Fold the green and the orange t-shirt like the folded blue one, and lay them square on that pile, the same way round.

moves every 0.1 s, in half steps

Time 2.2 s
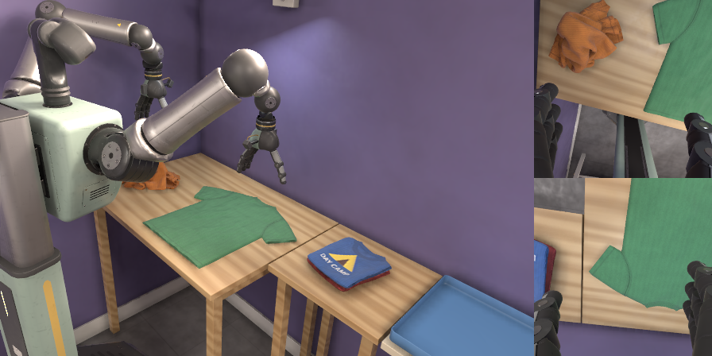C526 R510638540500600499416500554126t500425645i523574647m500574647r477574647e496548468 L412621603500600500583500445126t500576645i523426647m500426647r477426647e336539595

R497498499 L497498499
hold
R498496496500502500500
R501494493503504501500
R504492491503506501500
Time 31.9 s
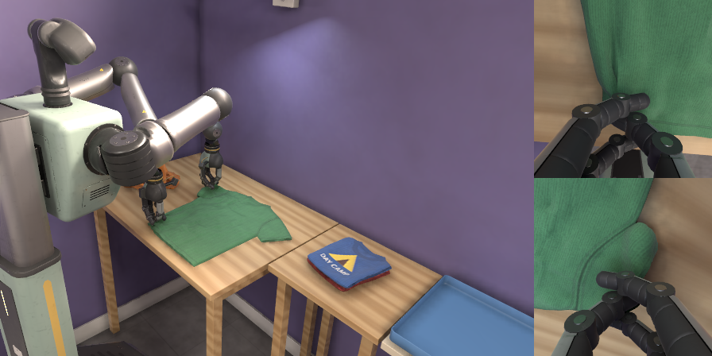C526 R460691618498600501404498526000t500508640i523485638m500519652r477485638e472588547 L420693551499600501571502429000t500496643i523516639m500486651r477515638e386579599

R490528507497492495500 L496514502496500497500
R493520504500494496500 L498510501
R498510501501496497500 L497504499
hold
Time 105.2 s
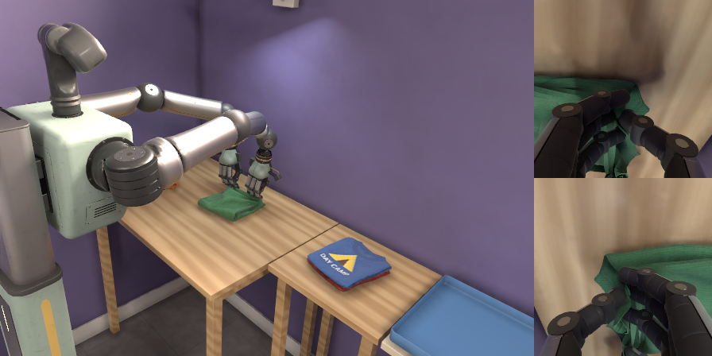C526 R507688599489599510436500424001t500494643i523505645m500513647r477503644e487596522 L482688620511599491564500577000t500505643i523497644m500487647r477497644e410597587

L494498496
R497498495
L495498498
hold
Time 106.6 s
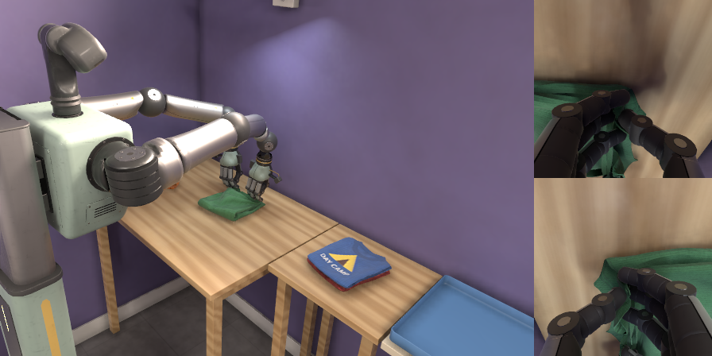C526 R508690599489599510436500424001t500494643i523505644m500513647r477503644e486598522 L483690621511599491565500576000t500504643i523497644m500487648r477498644e412600585

Lr500501500
Lm500513496
Li500501500
hold
Lt500492496
R500498496t500506497i500499500m500491497r500501500 L496498497t500495497i500499500m500511496r500499500
R501498497t500501500i500502501m500494498r500504501 Lt500500499i500496501m500509497r500496501
R500498500t500492502i500508502m500500499r500510502 L499498498t500507501i500491502m500503498r500491502
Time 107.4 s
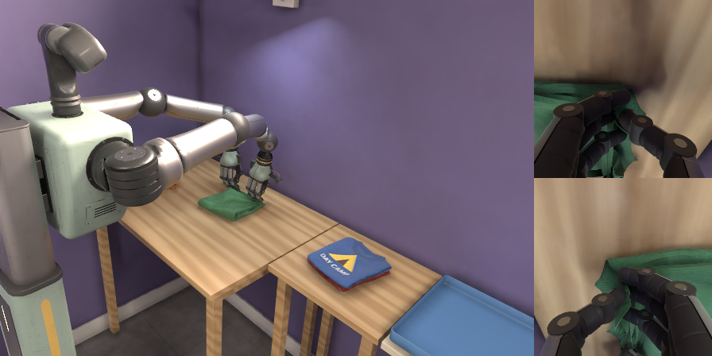C526 R508690599489599510435500424001t500494643i523505645m500513647r477504644e486599522 L483690621511599491565500576000t500505643i523498644m500487648r477498645e412600584

R500498500t500494502i500505502m500497499r500506502 L501498502t500505502i500494502m500505498r500494502
R503498501t500490502i500507501m500501499r500507502 L502498504t500508502i500493502m500501498r500493501
R504498503t500495501i500502501m500499500r500502501 L502498504i500497501m500502499r500497501
R501496502t500495500i500505500m500504500r500505500 L501496502t500509501i500495501m500497499r500495501
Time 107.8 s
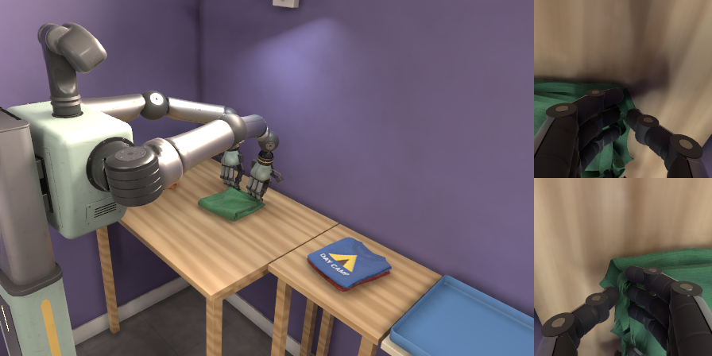C526 R509690600489599509435500424008t500486645i523512647m500512646r477512646e484600524 L484690623511599491565500576006t500512645i523490646m500489647r477490646e414602582

R501496502t500499500i500501500m500501500r500501500 L499496503t500502500i500499500m500499499r500499500
R503496501t500497500i500504500m500504500r500504500 L502494504t500503500i500496500m500496500r500496500
R503494501t500499500i500501500m500501500r500501500 L503494501t500499500i500498500m500499501r500498500
R503490501t500496500i500504500m500504500r500505500 L500492500t500503500i500495500m500495501r500495500
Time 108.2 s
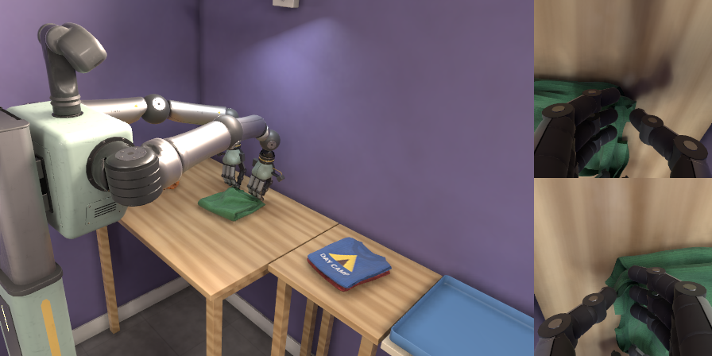C526 R510689602489599509435500424013t500484645i523515647m500515647r477515646e481602526 L486690624511599491565500576012t500516645i523487647m500487646r477487647e416604579

R501488502t500493500i500507500m500507500r500507500 L499488498t500506499i500493500m500493500r500493500
R499482498t500492500i500508500m500508500r500508500 L497482499t500508500i500491500m500491500r500491500
R497478495 L496476500
R498470492 L493470499
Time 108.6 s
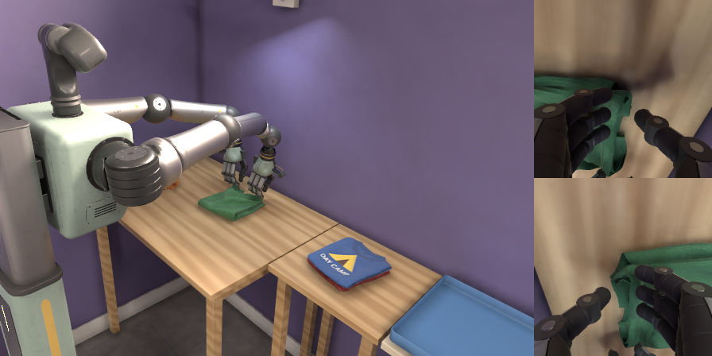C526 R511686603489599510435500424027t500477645i523522647m500522647r477522646e480601526 L486687625511599491565500576026t500522645i523479647m500479647r477479647e417603579

R497464490 L490464498
R500458491 L490460498
R499460489 L491458496
R498460492 L491460496
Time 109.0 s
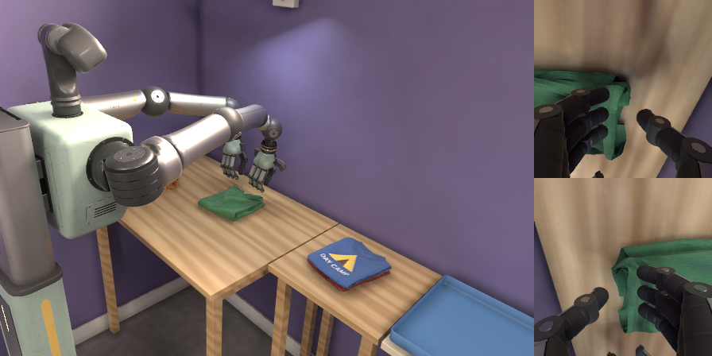C526 R511678602489599510435500424030t500475645i523523647m500523647r477523646e481595525 L485679625511599491565500576029t500524645i523477647m500477647r477477647e416597580

R496464493 L492464497
R498472492 L492472497
R498482492 L494480496
R497488495 L496490496
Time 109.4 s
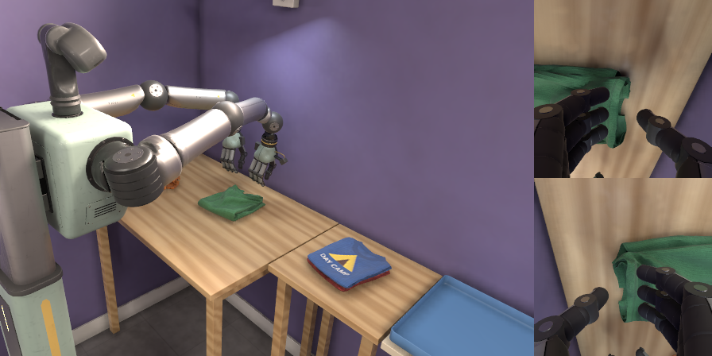C526 R511672602489599510435500424030t500475645i523523647m500523647r477523646e481591524 L485673625511599491565500576029t500524645i523477647m500477647r477477647e415593580

hold
hold
hold
R496500493502498499500 L487494497
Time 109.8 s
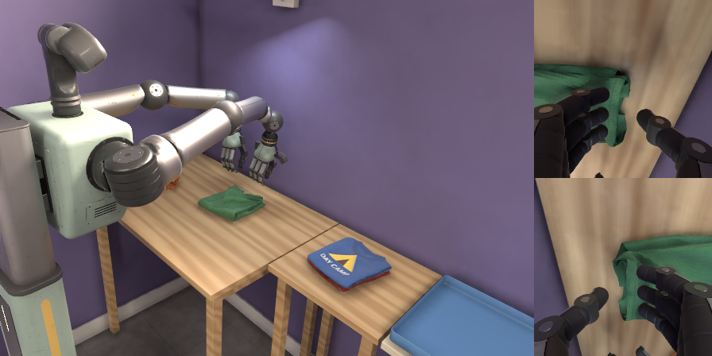C526 R511672602489599510436500423030t500475645i523523647m500523647r477523646e481591525 L485672625511599491565500576029t500524645i523477647m500477647r477477647e415593580

R494500492504498498500t500501500 L479490499
R492498488505498497500i500499500m500499500r500499500 L470484502499498498500
R487494488509496496500 L459480503
R486494489513494494500 L450474503497500499500
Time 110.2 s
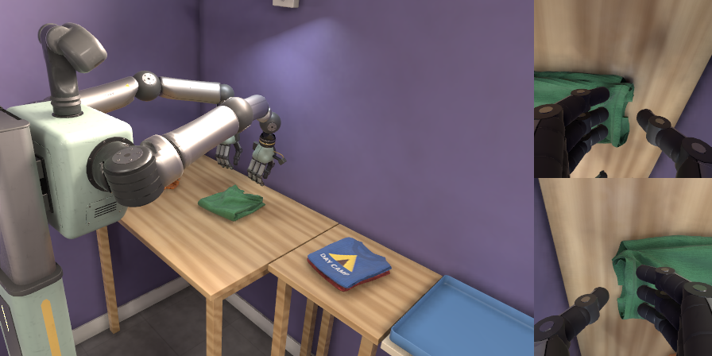C526 R510671601491599515438506422029t500476645i523522647m500522647r477522646e488587519 L479669626512599491564500577029t500524645i523477647m500477647r477477647e408587586

R481492489514492493500t500501500i500499500m500499500r500499500 L445470501497500499500
R482490491515492495500e547496456 L443468502
R483490493517492494500t500501500i500499500m500499500r500499500 L444468499497500499500
R482496491516492492500 L448472495
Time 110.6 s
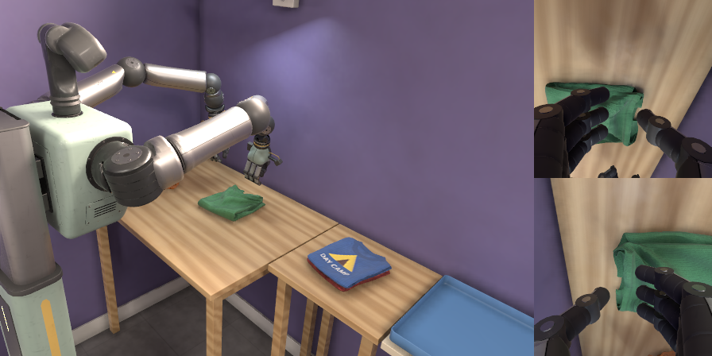C526 R507670599496596526444519420027t500477645i523522647m500521647r477521646e500584508 L467662627513599489564500576029t500524645i523477647m500477647r477477647e394578595

R481496494516492492500 L452476493499500498500
R480496496516492492500 L454478489
R477498498517492489500 L454480485
R472502503520492486500 L452480479498500501500
